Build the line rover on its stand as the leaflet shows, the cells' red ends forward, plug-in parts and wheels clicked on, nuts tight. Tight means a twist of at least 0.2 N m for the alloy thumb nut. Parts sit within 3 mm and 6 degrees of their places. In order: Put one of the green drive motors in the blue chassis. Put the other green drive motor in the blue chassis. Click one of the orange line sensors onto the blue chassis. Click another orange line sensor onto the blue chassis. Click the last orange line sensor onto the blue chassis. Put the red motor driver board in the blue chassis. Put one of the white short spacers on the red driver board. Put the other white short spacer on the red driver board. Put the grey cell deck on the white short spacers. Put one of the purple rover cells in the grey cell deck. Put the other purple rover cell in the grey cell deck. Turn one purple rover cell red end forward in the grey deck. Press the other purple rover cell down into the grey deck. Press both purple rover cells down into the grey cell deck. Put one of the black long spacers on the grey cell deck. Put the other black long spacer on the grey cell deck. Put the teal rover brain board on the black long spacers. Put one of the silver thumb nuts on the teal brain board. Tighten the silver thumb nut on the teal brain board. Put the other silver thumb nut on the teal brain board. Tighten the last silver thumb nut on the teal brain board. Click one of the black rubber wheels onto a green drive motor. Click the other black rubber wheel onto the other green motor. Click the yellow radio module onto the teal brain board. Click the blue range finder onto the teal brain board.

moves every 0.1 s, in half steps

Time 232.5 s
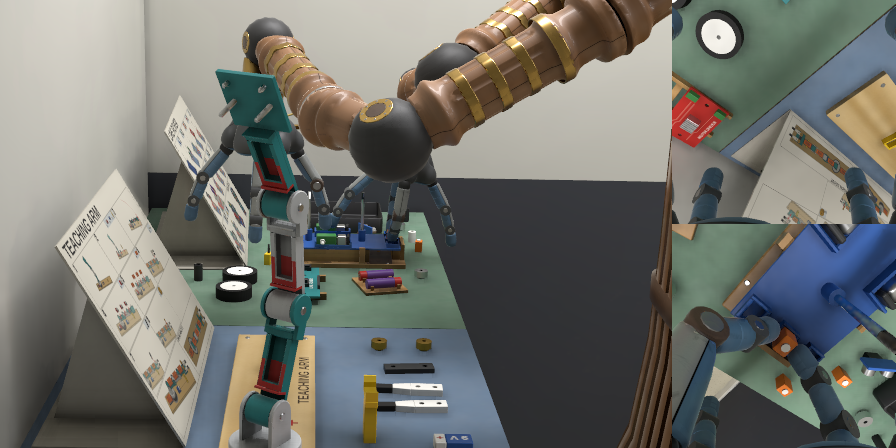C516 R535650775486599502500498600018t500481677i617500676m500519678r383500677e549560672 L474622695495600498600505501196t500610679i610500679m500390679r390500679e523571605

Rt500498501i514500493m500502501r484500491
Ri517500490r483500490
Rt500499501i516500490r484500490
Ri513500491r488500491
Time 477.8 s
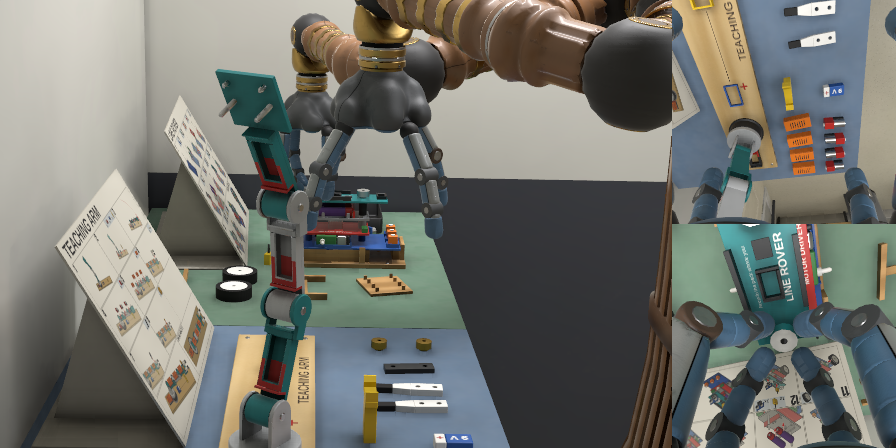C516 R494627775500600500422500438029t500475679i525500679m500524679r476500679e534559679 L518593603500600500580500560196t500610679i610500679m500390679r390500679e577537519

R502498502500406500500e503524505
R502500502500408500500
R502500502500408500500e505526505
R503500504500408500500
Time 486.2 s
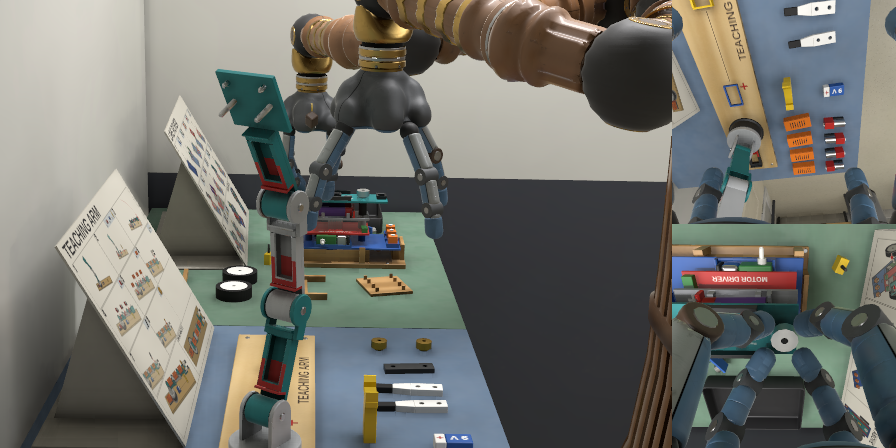C516 R494627775500600500422500562029t500475679i525500679m500524678r475500679e531547679 L518593603500600500580500560196t500610679i610500679m500390679r390500679e577537519

R502500502500408500500e502520502
R500498502500406500500
R502498502500406500500e502518502
R502500502500408500500
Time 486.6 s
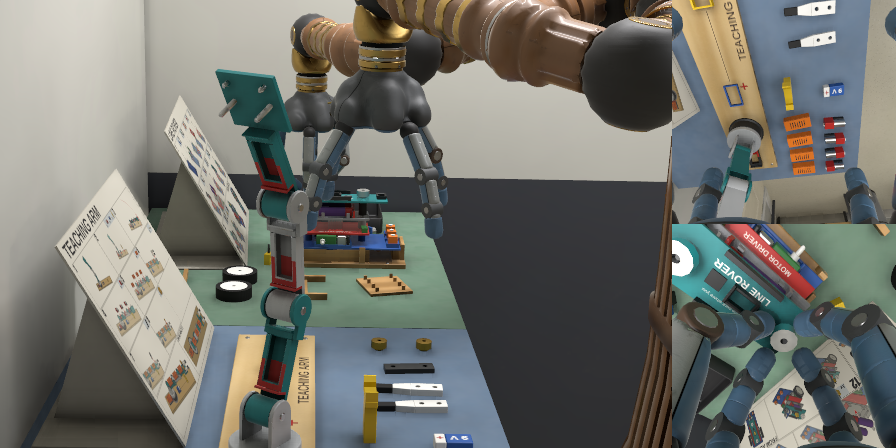C516 R494627775500600500400500495029t500475679i525500679m500524678r475500679e532551679 L518593603500600500580500560196t500610679i610500679m500390679r390500679e577537519

R502500502500408500500e501516504
R502500502500406500500
R503500504500406500500
R503500504500406500500e503524504
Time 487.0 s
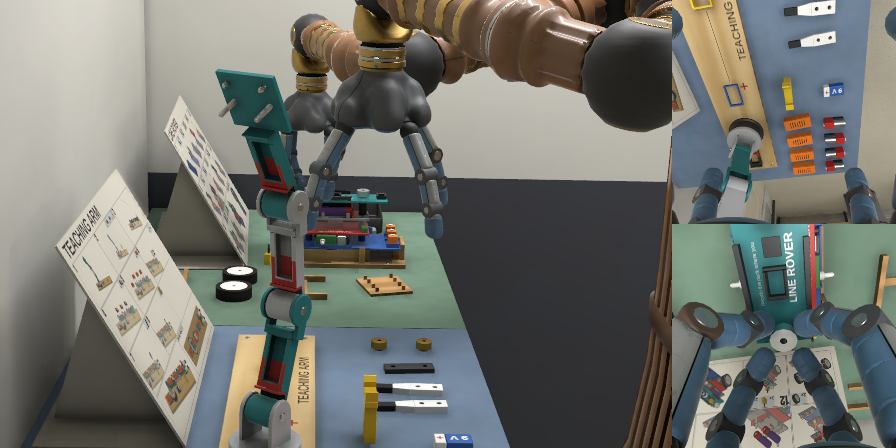C516 R494627775500600500429500430029t500475679i525500679m500524678r475500679e533556679 L518593603500600500580500560196t500610679i610500679m500390679r390500679e577537519

R502500502500406500500
R502498502500408500500e505524503
R502498502500408500500
R502502502500418500500e503522505
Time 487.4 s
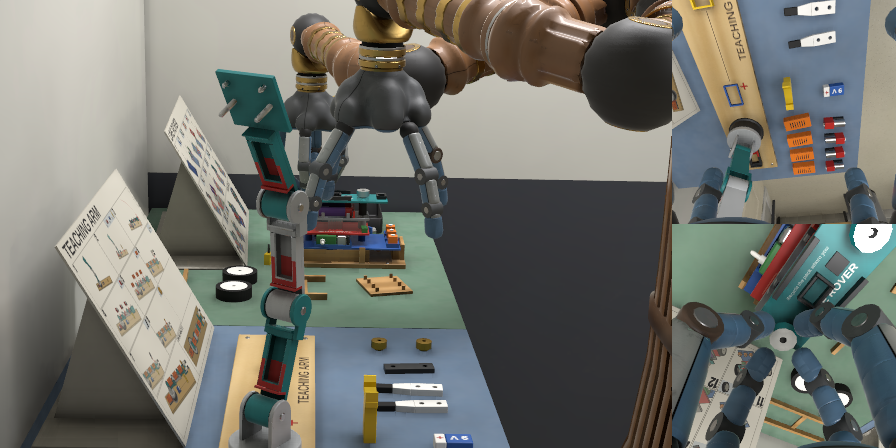C516 R494627775500600501492501400029t500475679i525500679m500524678r475500679e534562679 L518593603500600500580500560196t500610679i610500679m500390679r390500679e577537519

R502508502498454500500
R503510504
R503506504500500500500
Rt500504500i495500500m500497501r504500500
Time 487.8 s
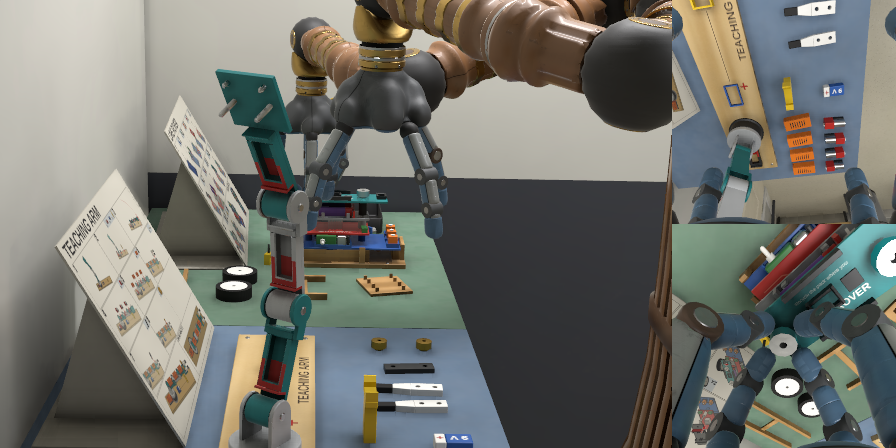C516 R494629775500600500504500400029t500475679i525500679m500524678r475500679e534564680 L518593603500600500580500560196t500610679i610500679m500390679r390500679e577537519

Rt500506500i494500500m500496501r505500500
Ri494500500m500495500r506500500
Rt500501500i494500500m500494500r506500500
Ri499500499m500494499r501500499
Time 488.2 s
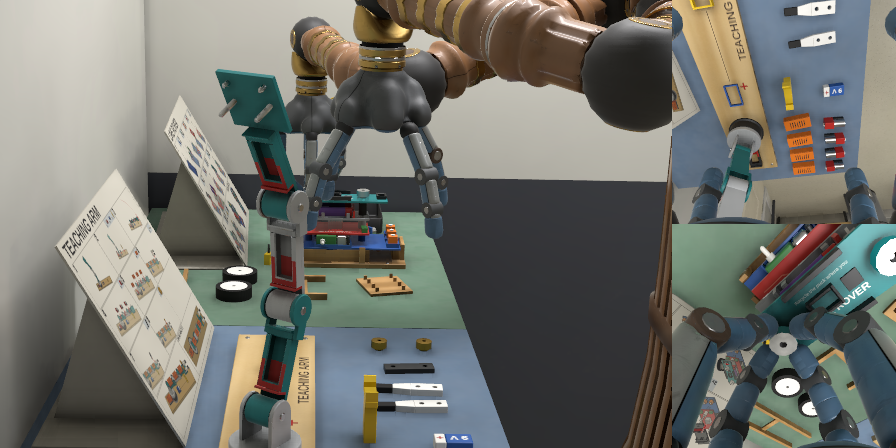C516 R494628775500600500504500400022t500479680i520500680m500520680r479500680e534564680 L518593603500600500580500560196t500610679i610500679m500390679r390500679e577537519

Rt500506497i493500496m500494497r507500496
Rt500511495i487500493m500489493r513500493
Rt500512494i486500492m500488492r514500492
R502500502500512500500t500510495m500488493
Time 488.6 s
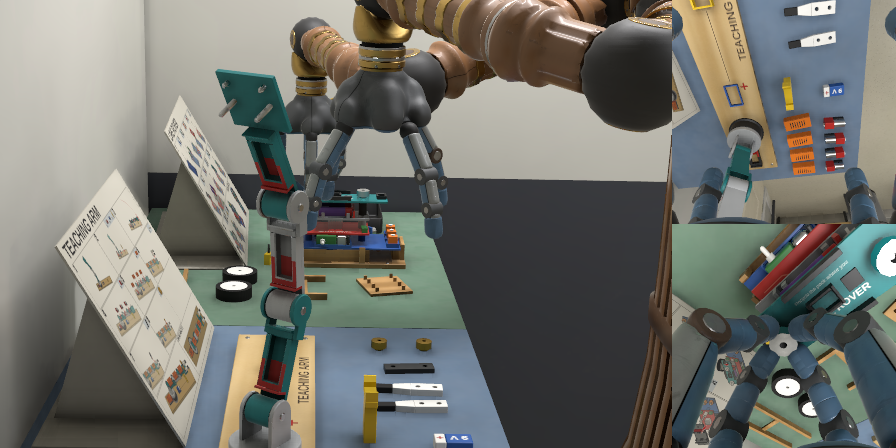C516 R494629775500600500503500400019t500481679i519500679m500519679r480500679e534564680 L518593603500600500580500560196t500610679i610500679m500390679r390500679e577537519

R502500502500548500500
R502498502500580500500e495476497
R502498502500592500500t500511494i485499492m501486492r515500492
R502498502500594500500t500512494i484499491m501484491r517500491e493470497
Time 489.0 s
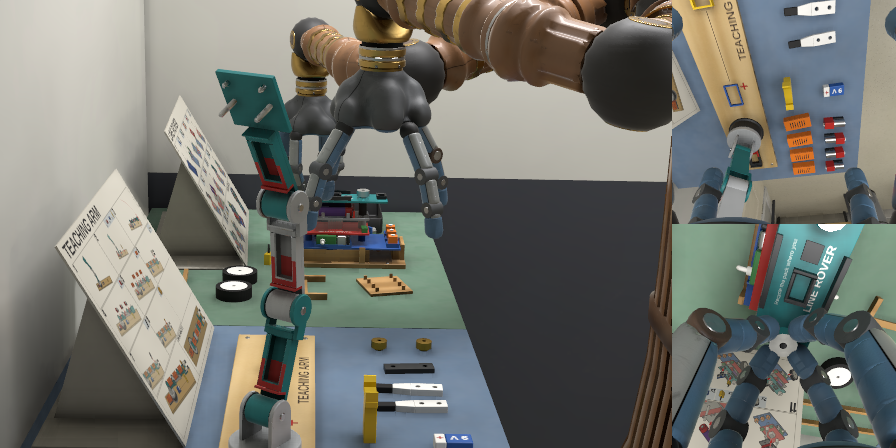C516 R494629775500600500446500416018t500481679i518501679m499519678r480500679e534560679 L518593603500600500580500560196t500610679i610500679m500390679r390500679e577537519

R502498502500594500500t500513493i482499490m501483490r518500490
R502498502500594502500e494476501
R502498502500594500500
R502498502500594500500e494474501
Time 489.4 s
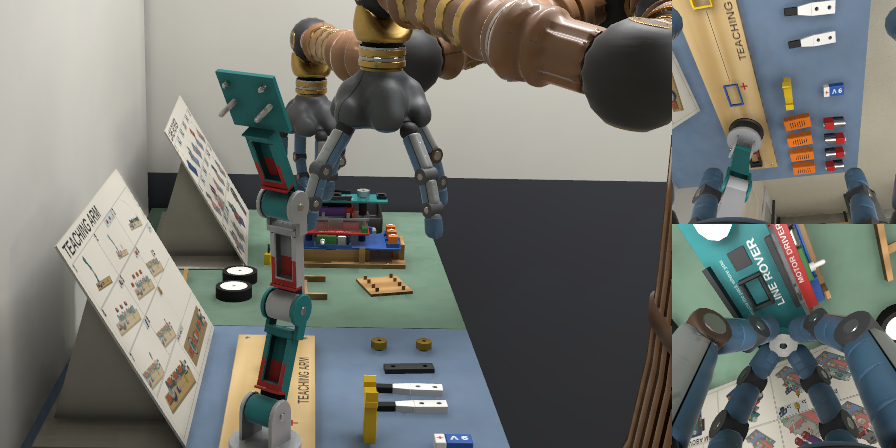C516 R494629775500600500404500473018t500481679i518501679m499519678r480500679e533554679 L518593603500600500580500560196t500610679i610500679m500390679r390500679e577537519

R503498504500594500500
R503498504500592500500
R502498502500592500500e496480501
R502498502500594502500
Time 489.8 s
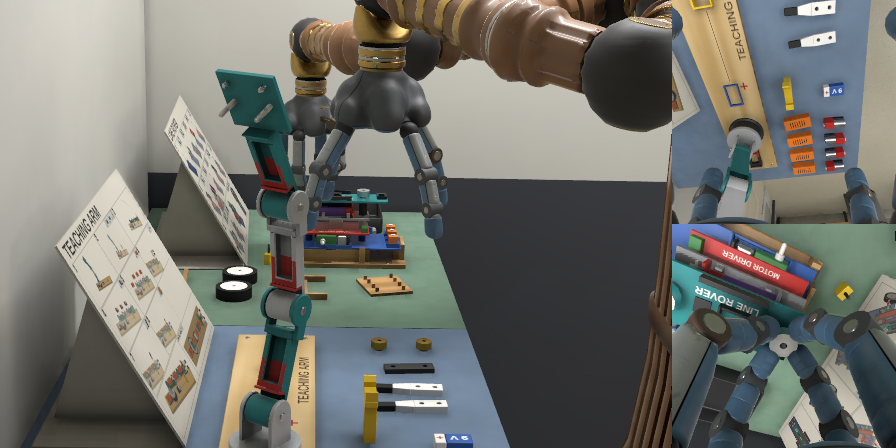C516 R494629775500600500410500544018t500481679i518501679m500519678r480500679e532549679 L518593603500600500580500560196t500610679i610500679m500390679r390500679e577537519

R503498504500594502500
R502498502498594500500e495480503
R502498502498594500500
R503498504500594500500e498482498
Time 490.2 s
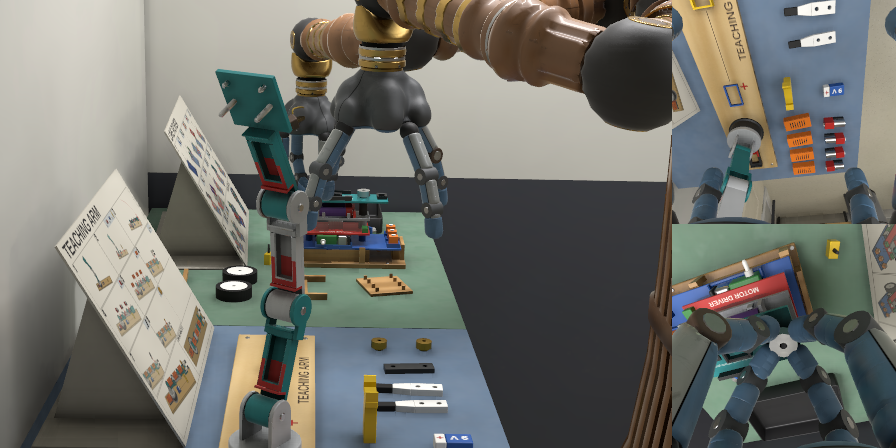C516 R494629775500600500462500593018t500481679i518501679m500519678r480500679e531545679 L518593603500600500580500560196t500610679i610500679m500390679r390500679e577537519

R503498504500594500500
R502498502500594500500e498484500
R502498502500592500500
R502498502500592500500i483498490e500486498
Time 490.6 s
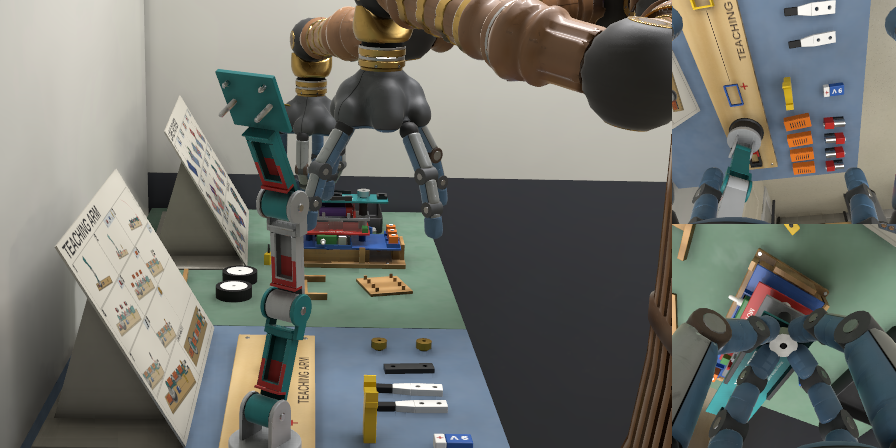C516 R494629775500600500533500595018t500481679i518501679m500519678r480500679e530542680 L518593603500600500580500560196t500610679i610500679m500390679r390500679e577537519

R502498502500594500500
R502498502500594500500e500488498
R502498502500594500500
R502498502500594500500e497488505
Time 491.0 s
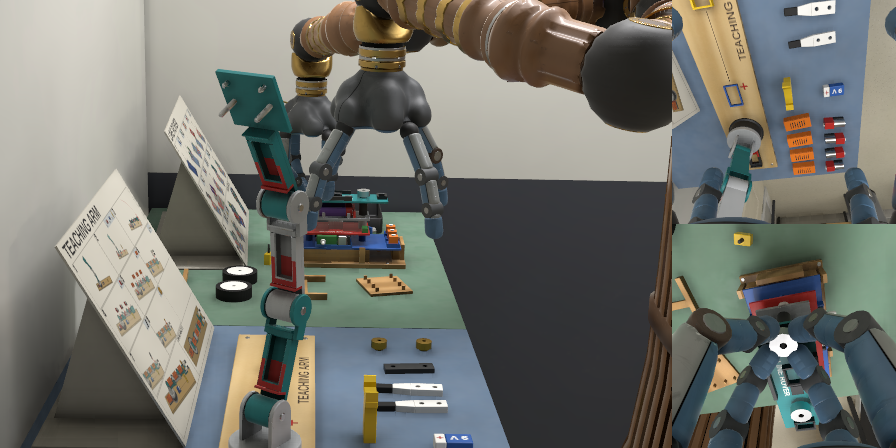C516 R494629775500600500587500549018t500481679i518500678m500519678r480500679e530539680 L518593603500600500580500560196t500610679i610500679m500390679r390500679e577537519

R502498502500592500500
R502498502500592500500e500488498
R502498502500594500500
R502498502500594500500e498490500
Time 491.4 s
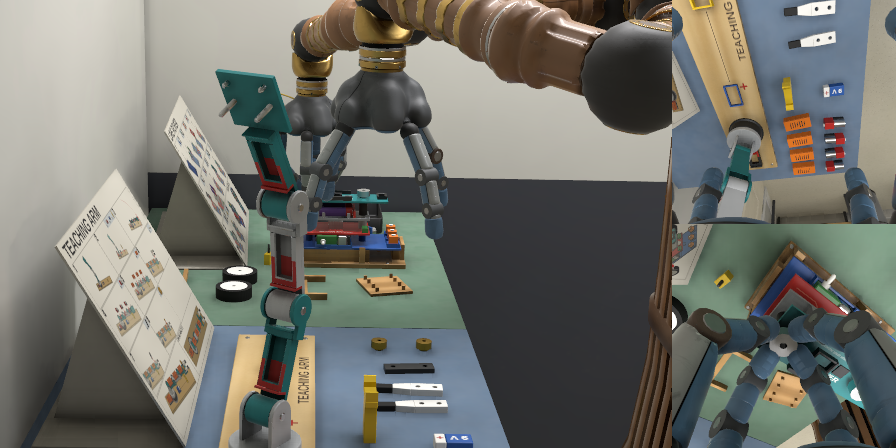C516 R494629775500600500598500479018t500481679i518500678m500519678r480500679e529536680 L518593603500600500580500560196t500610679i610500679m500390679r390500679e577537519

R500498502500594500500
R500498502500594500500e498494500
R502498502500594500500
R502500502500586500500e498492502
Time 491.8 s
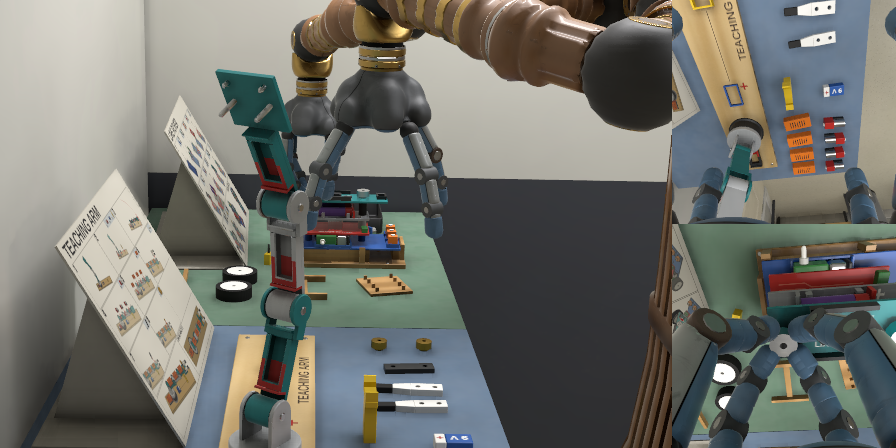C516 R494629775500600500559500419018t500481679i518500678m500519678r480500679e529534681 L518593603500600500580500560196t500610679i610500679m500390679r390500679e577537519

R502498502500552500500
R502498502500518500500
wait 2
Rt500510495i487498493m501487493r514500493
Rt500503498i495499498m500495498r505500498
Rt500499500i501500500m500501500r499500500
Rt500499500i501500500m500501500r499500500
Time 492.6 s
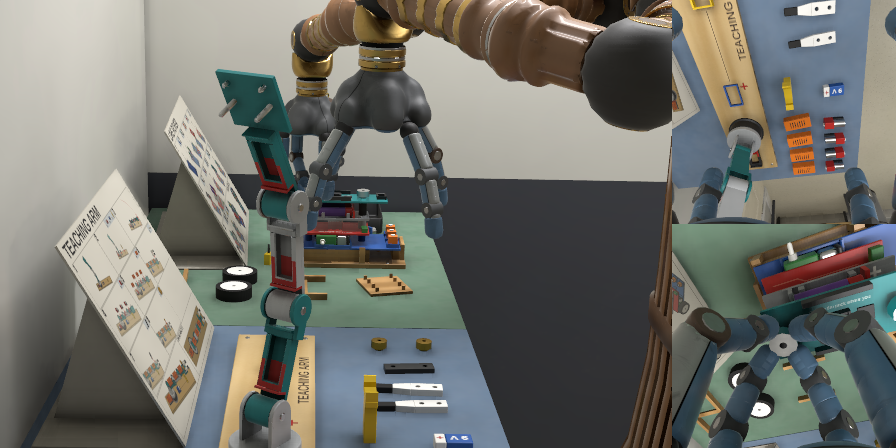C516 R494629775500600500546500411021t500479679i520501679m499520679r479500679e529533680 L518593603500600500580500560196t500610679i610500679m500390679r390500679e577537519

Rt500499499i502500499m500502499r498500499
Rt500498499i502500499m500502499r498500499
Rt500497500i503500500m500503500r497500500
hold
Rt500498500i502500500
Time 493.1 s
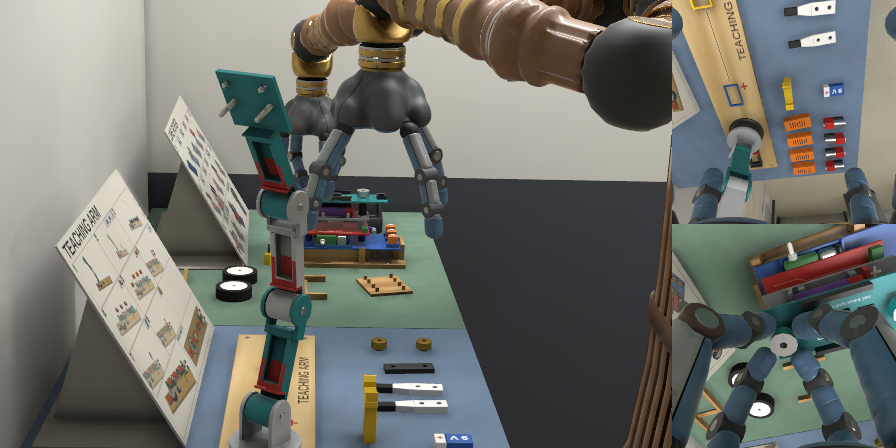C516 R494629775500600500546500411027t500476679i523501679m499523678r476500679e529533681 L518593603500600500580500560196t500610679i610500679m500390679r390500679e577537519

R503492504t500499500i502500500
R503488504500494500500
R502490502500460500500m501501500
R502496502500424500500e500502500
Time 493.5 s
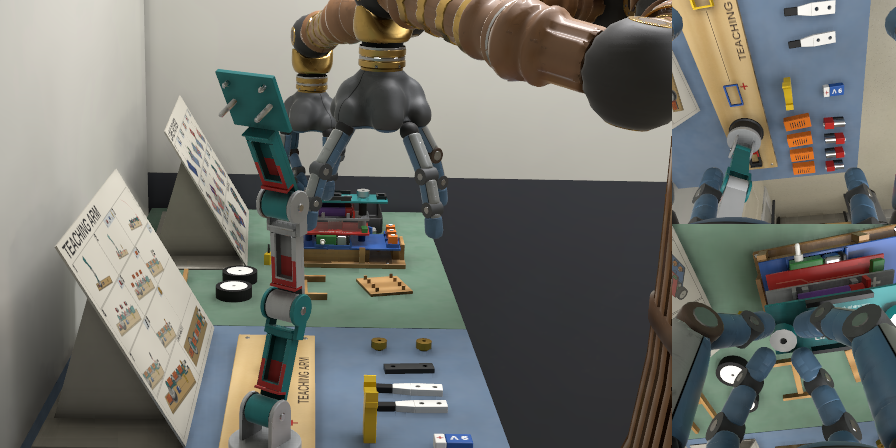C516 R494627775500600500564500423029t500476679i525501679m500524679r476500679e530533680 L518593603500600500580500560196t500610679i610500679m500390679r390500679e577537519

R500500502500408500500
R500500502500406500500
R502500502500406500500e498512500
R502498502500406500500
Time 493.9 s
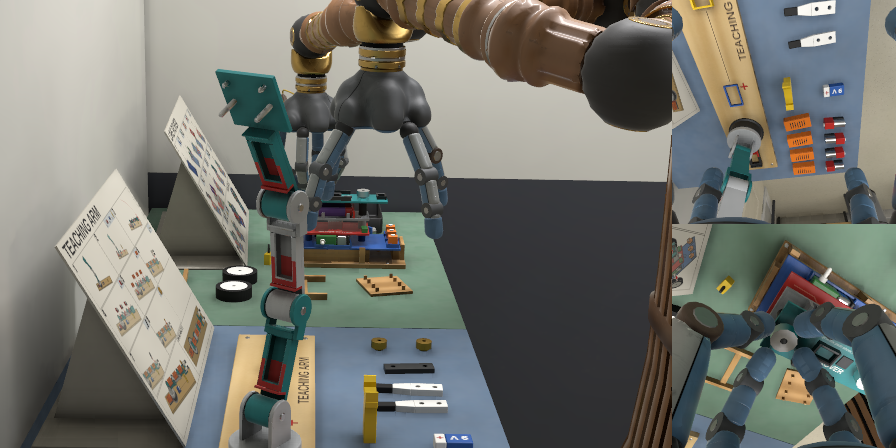C516 R494627775500600500599500486029t500475679i525501679m500525679r476500679e530535680 L518593603500600500580500560196t500610679i610500679m500390679r390500679e577537519

R503498504500408500500e500508500
R503500504500408500500
R502500502498406500500e498508502
R502500502498406500500
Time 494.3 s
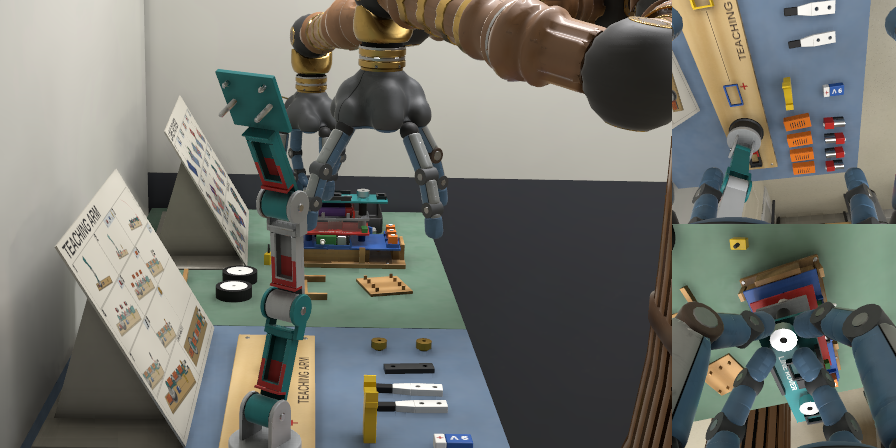C516 R494627775500600500584500555029t500475679i525501679m500525679r476500679e530537680 L518593603500600500580500560196t500610679i610500679m500390679r390500679e577537519

R503500504500408500500e500510500
R502500502500408500500
R502498502500406500500
R502498502500406500500e500514502
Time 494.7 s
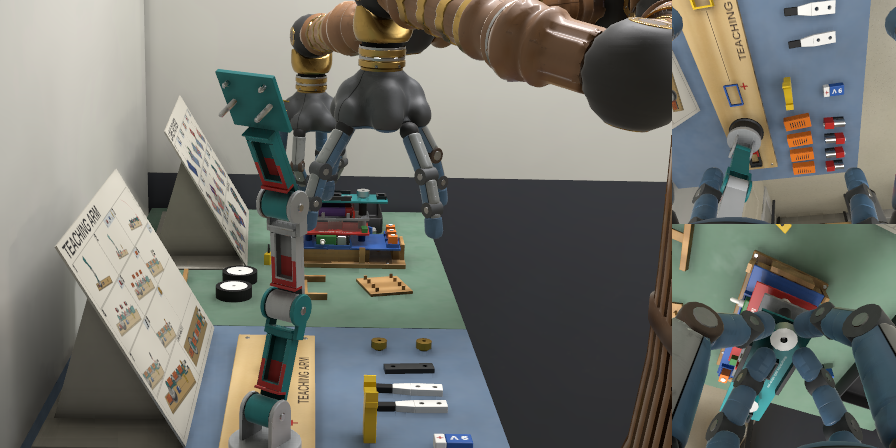C516 R494627775500600500526499596029t500475679i525501679m500525679r476500679e530540679 L518593603500600500580500560196t500610679i610500679m500390679r390500679e577537519

R502500502498406500500
R503500504498408500500e500514500
R503500504500408500500e502512498
R502498502500406500500
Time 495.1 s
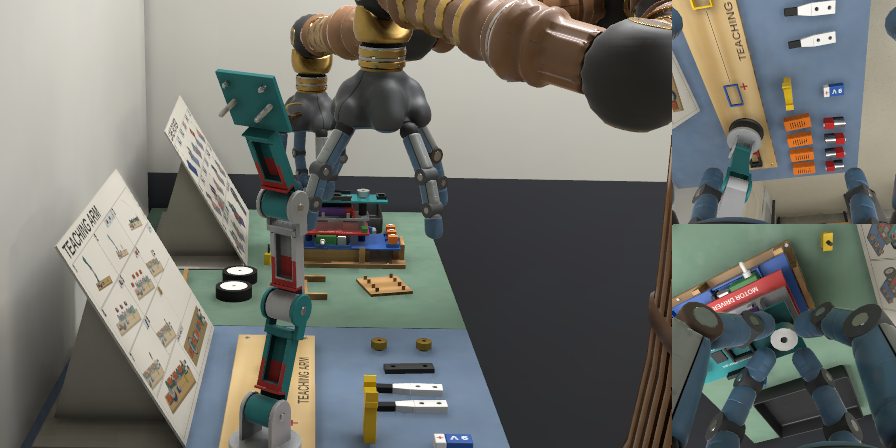C516 R494627775500600500456500590029t500475679i525501679m500525679r476500679e531542679 L518593603500600500580500560196t500610679i610500679m500390679r390500679e577537519

R502498502500406500500e502514500
R500500502500408500500
R500500502500408500500e500514502
R503500504500406500500
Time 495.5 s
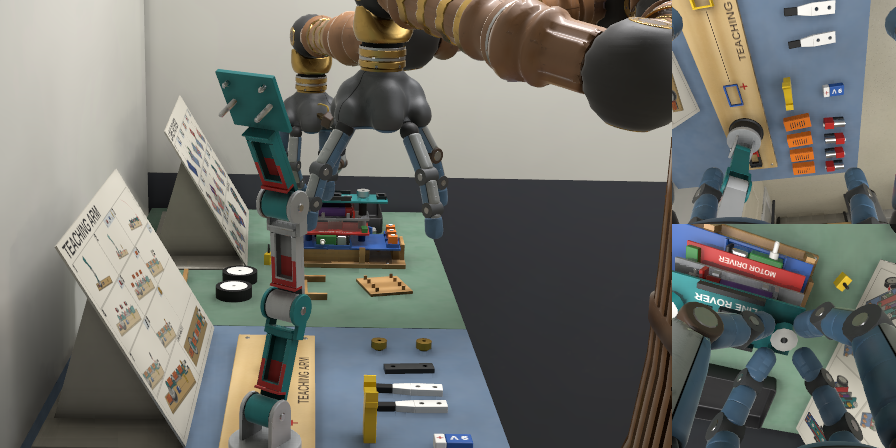C516 R494627775500600500408500538029t500475679i525501679m500525679r476500679e531545679 L518593603500600500580500560196t500610679i610500679m500390679r390500679e577537519

R502498502500406500500
R502500502500406500500e501518504
R502500502500406500500
R502500502500408500500e502518502
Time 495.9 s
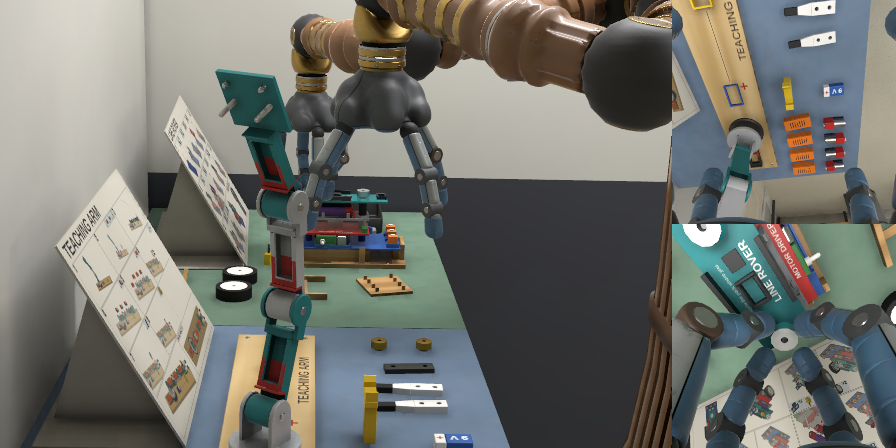C516 R494627775500600500406500467029t500475679i525501679m500525679r476500679e532549679 L518593603500600500580500560196t500610679i610500679m500390679r390500679e577537519

R502500502500408500500
R502500502500406500500e502520502
R502500502500406500500
R503498504500408500500e503522504
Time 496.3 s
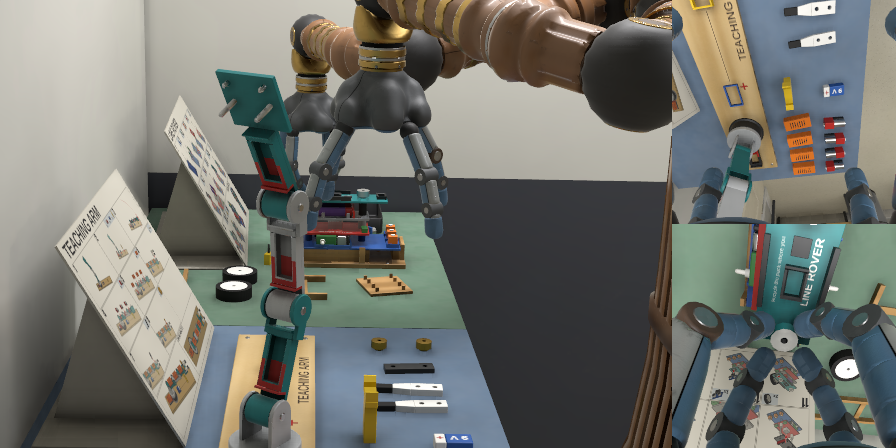C516 R494627775500600500451500413029t500475679i525501679m500525679r476500679e533554679 L518593603500600500580500560196t500610679i610500679m500390679r390500679e577537519

R503498504500408500500
R502500502500408500500e503522504
R504506501500438500500
R502510502498478500500
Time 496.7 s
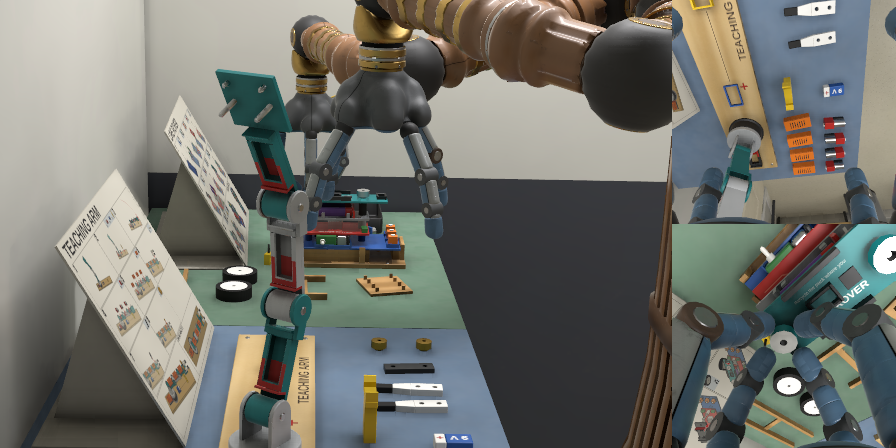C516 R494628775500600500504500400029t500475679i525501679m500525679r476500679e533558679 L518593603500600500580500560196t500610679i610500679m500390679r390500679e577537519

R502508502
Rt500501500i499499500m500499500r502500500
Rt500505500i496499500m500496500r505500500
hold
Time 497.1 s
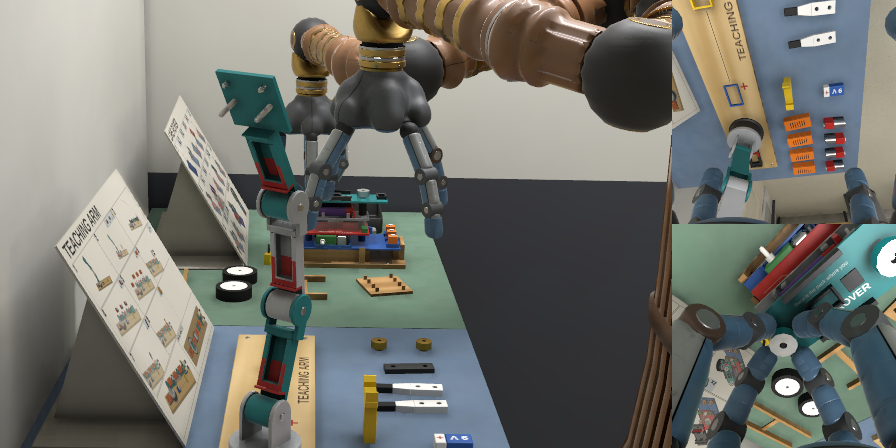C516 R494629775500600500504500400024t500478679i523500679m500523679r478500679e533559679 L518593603500600500580500560196t500610679i610500679m500390679r390500679e577537519

Rt500505500i495500500m500495500r505500500
Ri495500500m500495500r500500499
Rt500500499i495500500m500498500r500500499
Rt500503499i498500499m500497499r504500499
Rt500507496i492500495m500491495r512500495
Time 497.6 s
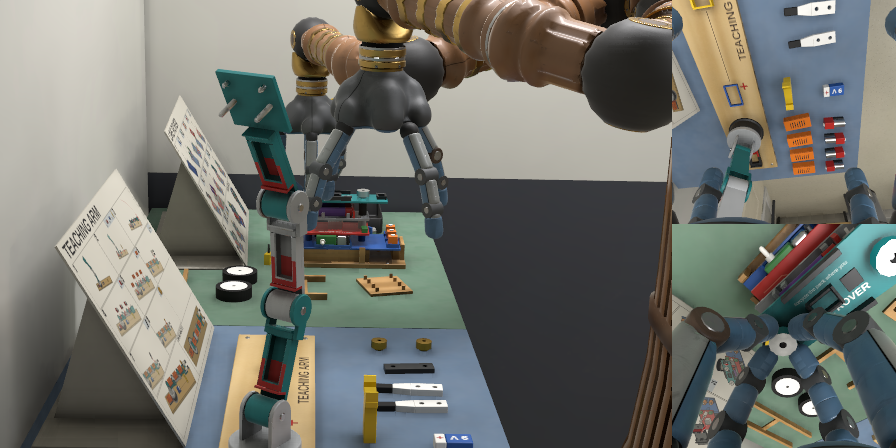C516 R494629775500600500503500400021t500480679i519500680m500520680r478500679e533559679 L518593603500600500580500560196t500610679i610500679m500390679r390500679e577537519

R500500502500502500500t500510495i488500493m500487493r516500493
R500500502500532500500m500487493
R503500504500570500500r513500493e497480496
R503500504500590500500t500509496i487501493m498487493r513499493
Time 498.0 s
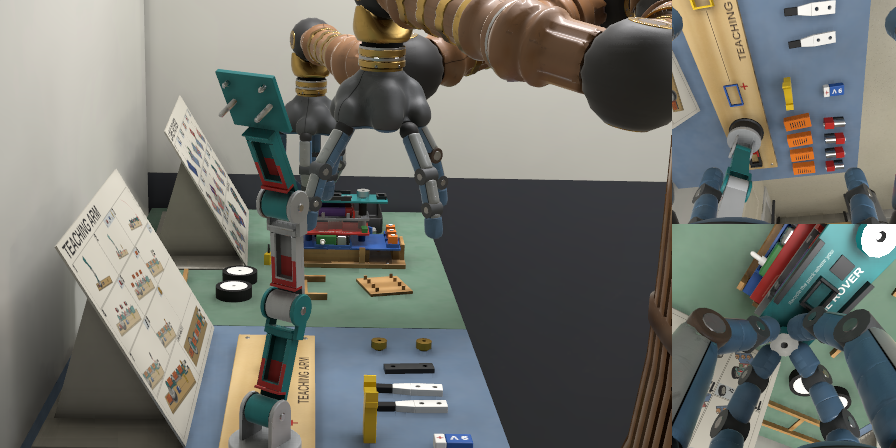C516 R494629775500600500477500403018t500481678i519499679m502519679r481501679e533557679 L518593603500600500580500560196t500610679i610500679m500390679r390500679e577537519

R502500502500594500500t500510495i485501492m497485492r515498492e496478499
R502498502500594500500t500512494i483502490m497483490r517498491
R502498502500594500500e496480501
R503500504500592500500r517498490
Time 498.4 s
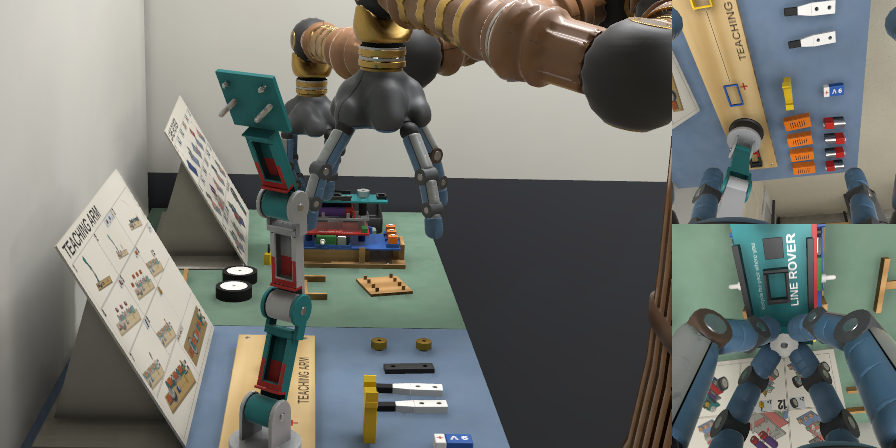C516 R494629775500600500418500443017t500482679i519499678m501519678r481501679e532552679 L518593603500600500580500560196t500610679i610500679m500390679r390500679e577537519

R502500502500592500500m497483490r517497490e496480501
R502498502500594500500
R503498504500594500500e495478503
R503498504500594500500
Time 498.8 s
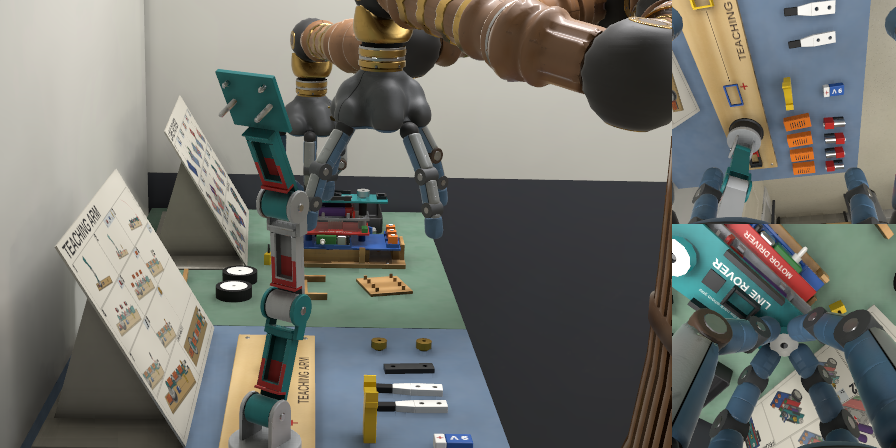C516 R494629775500600500401500511017t500482679i518499678m501519678r481501679e531547679 L518593603500600500580500560196t500610679i610500679m500390679r390500679e577537519

R502498502500594500500
R502498502500594500500e496484503
R502500502498594500500
R502500502498594502500e495482505
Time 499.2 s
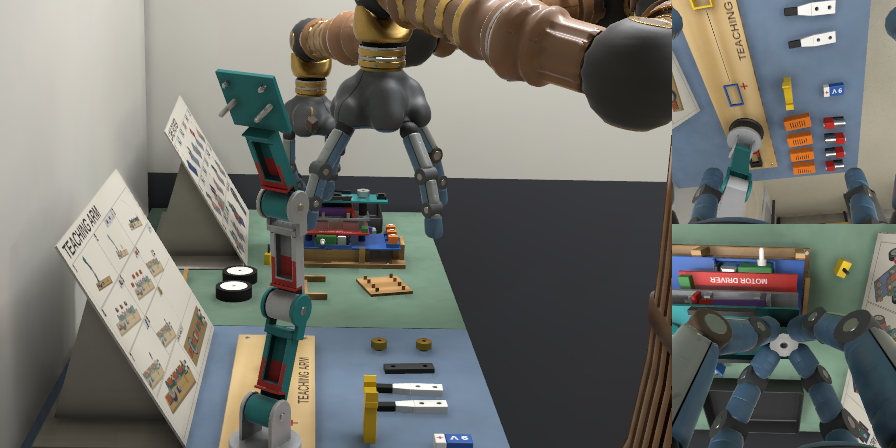C516 R494629775500600500433500575017t500482679i518499678m501519678r481501679e531544679 L518593603500600500580500560196t500610679i610500679m500390679r390500679e577537519

R503498504500592502500
R502498502500592500500e500488498
R502500502500594500500
R503498504500594500500e497488505
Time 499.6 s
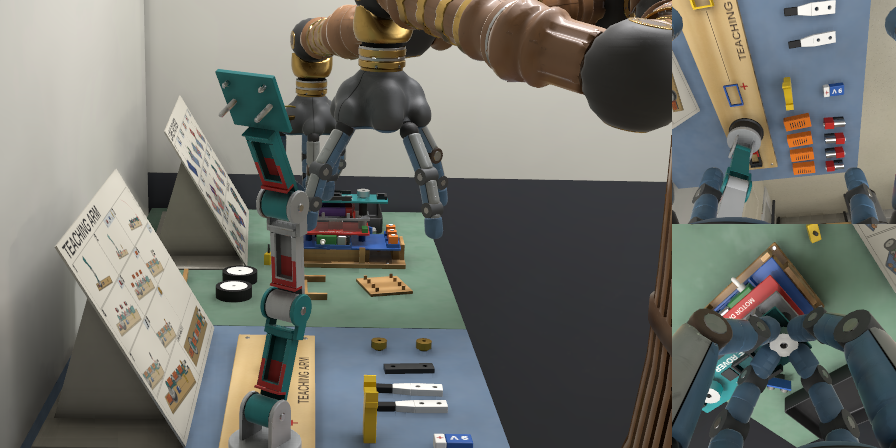C516 R494629775500600500499500600017t500482679i518499678m501519678r481500679e530541679 L518593603500600500580500560196t500610679i610500679m500390679r390500679e577537519

R503498504500594500500
R502500502500594500500e498484500
R502500502500594500500
R502498502500592500500
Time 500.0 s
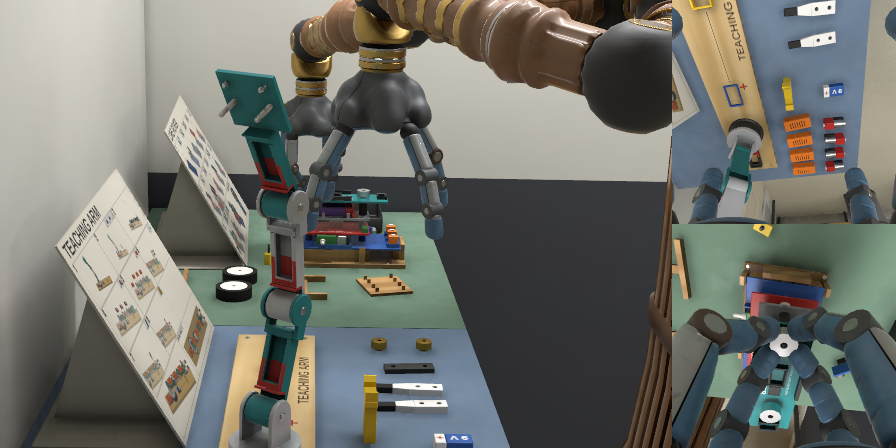C516 R494629775500600500566500575017t500482679i518499678m501519678r481500678e530537680 L518593603500600500580500560196t500610679i610500679m500390679r390500679e577537519

R502498502500592500500e498490502
R502500502500594502500i483502490m497483490r517497491
R502500502500594502500e500490500
R502498502500594500500
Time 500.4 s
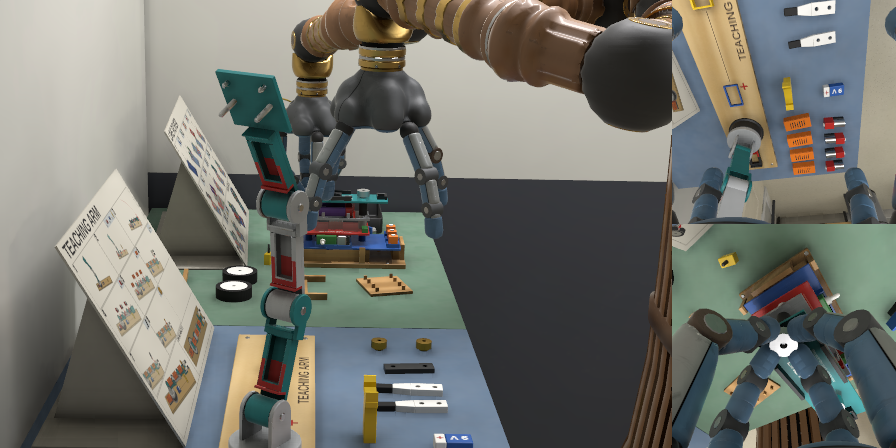C516 R494629775500600500599500513017t500482679i518500678m500519678r481500679e529535680 L518593603500600500580500560196t500610679i610500679m500390679r390500679e577537519

R502500502500594500500e500492500
R502500502500592500500
R502498502500592500500e500492500
R502500502500594500500
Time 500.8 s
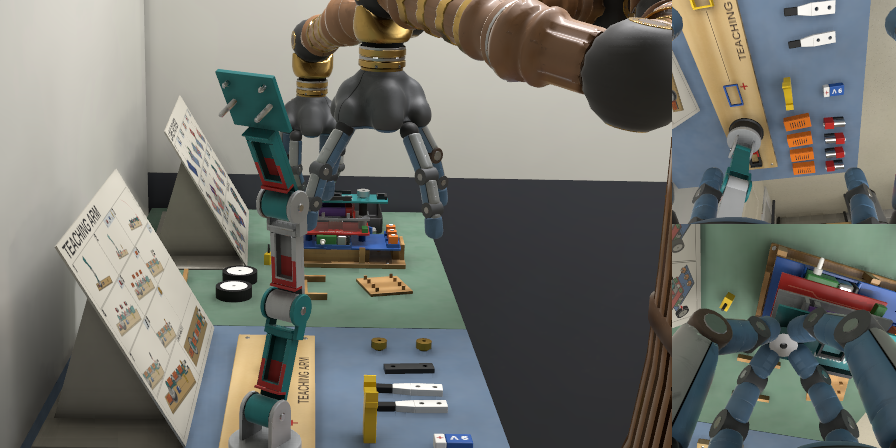C516 R494629775500600500583500444017t500482679i518500678m500519678r481500679e529533681 L518593603500600500580500560196t500610679i610500679m500390679r390500679e577537519

R500500502500594500500e498494502
R500498502500568500500
R500500502498530500500
hold
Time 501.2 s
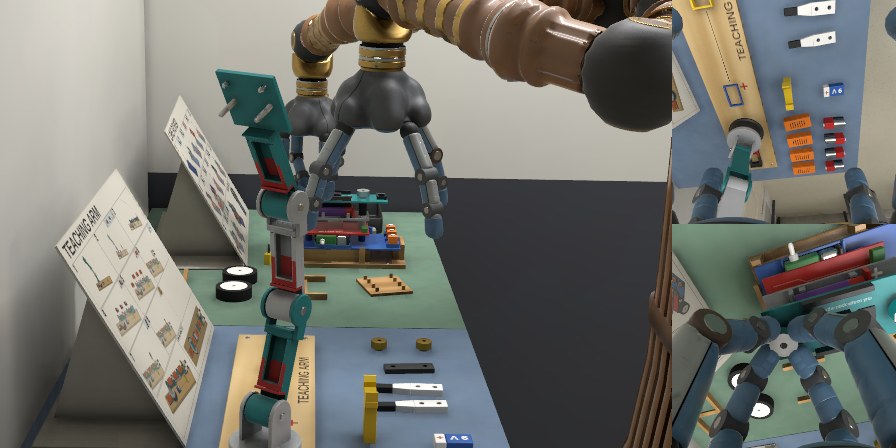C516 R494629775500600500546500411017t500482679i518500678m500519678r481500679e529532681 L518593603500600500580500560196t500610679i610500679m500390679r390500679e577537519

hold
Rt500508496i488501494m498488494r512498494
Rt500502498i497500498m499496498r504499498
Rt500499500i501500500m500501500r499500500
R502500502t500499500i501500500m500501500r499500500
Rt500498500i501500500m500502500r498500500
Rt500498500i502500500m500502500r498500500
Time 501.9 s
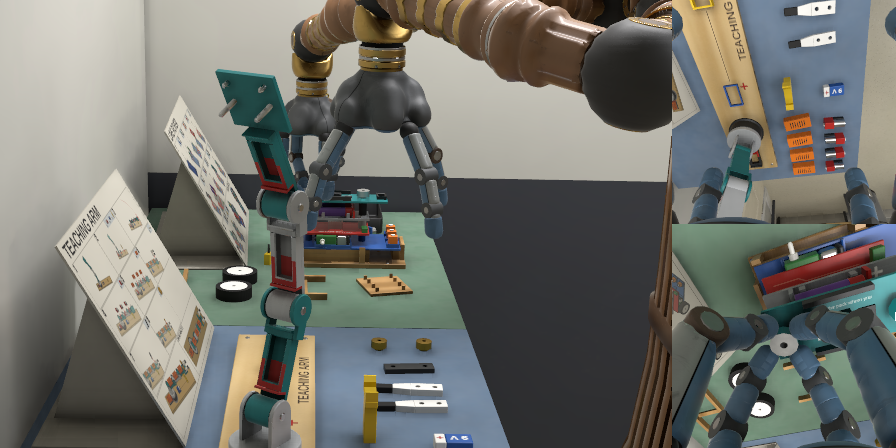C516 R494629775500600500546500411022t500479679i521500679m500521679r479500679e529532681 L518593603500600500580500560196t500610679i610500679m500390679r390500679e577537519

Rt500496499i503500499m500504499r496500499
Rt500497500m500502500r497500500
Ri502500500
hold
R502496502i501500501m500501500
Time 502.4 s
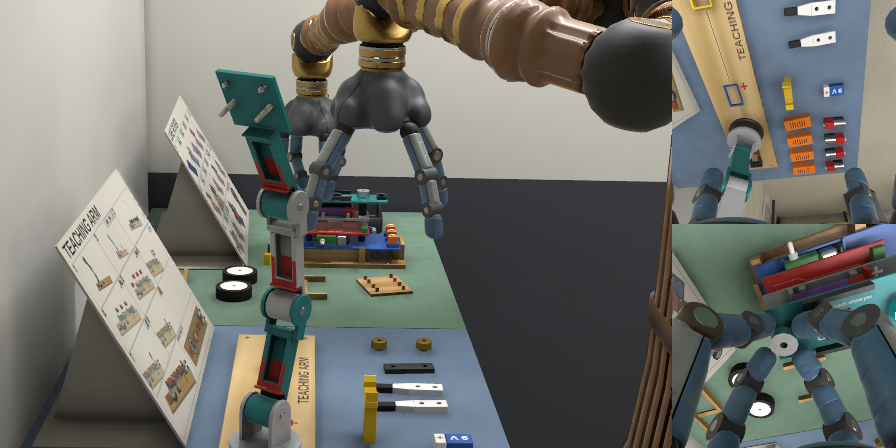C516 R494629775500600500546500411028t500476679i523500678m500524679r476500679e529532681 L518593603500600500580500560196t500610679i610500679m500390679r390500679e577537519

R502492502
R502488502500490500500
R503490504500456500500
R503496504500424500500e498504502
